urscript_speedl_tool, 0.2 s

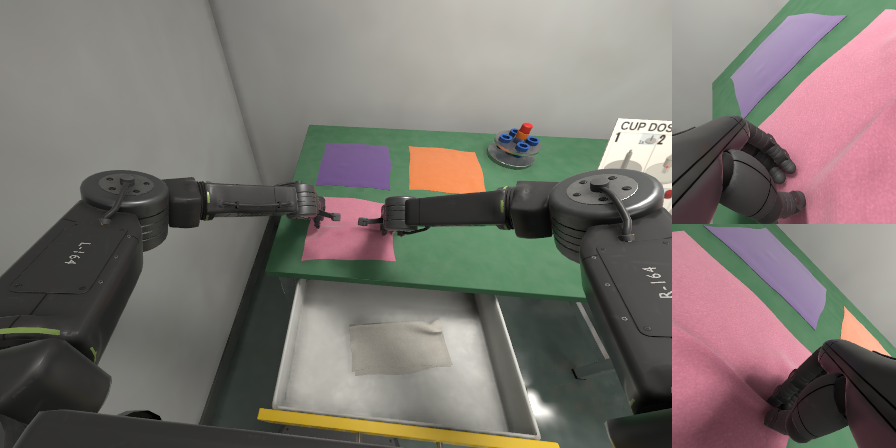R 137 579 462, 0 100 1, 14 -1 99, 3, tips 13 30 105, 18 42 105, 3 49 104, -11 40 102, -23 42 92. L -49 579 492, 0 100 0, -15 0 -99, 16, tips 12 -25 105, 18 -54 105, 3 -53 105, -11 -55 102, -23 -57 92. Base. Head 5 50. Camera 1442, 0 77 64, 100 0 0

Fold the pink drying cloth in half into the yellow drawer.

speedl(in_tool([0.000, 0.001, -0.002, 0.00, 0.00, 0.00]), a=5) # right
rq_move(255) # right
set_thumb([0.006, 0.068, -0.030]) # right
set_index([-0.004, -0.036, -0.018]) # right
set_middle([0.000, -0.021, -0.007]) # right
set_ring([0.000, -0.005, 0.000]) # right
set_little([0.000, -0.009, 0.000]) # right
speedl(in_tool([0.000, -0.002, -0.019, 0.00, 0.00, 0.00]), a=5) # left
rq_move(135) # left
set_thumb([0.000, 0.060, -0.003]) # left
set_index([0.000, -0.047, 0.000]) # left
set_middle([0.003, -0.058, 0.000]) # left
set_ring([0.000, -0.049, 0.000]) # left
set_little([0.000, -0.046, 0.000]) # left
set_base([0.000, 0.000, 0.00])
set_head([0.00, 0.00])
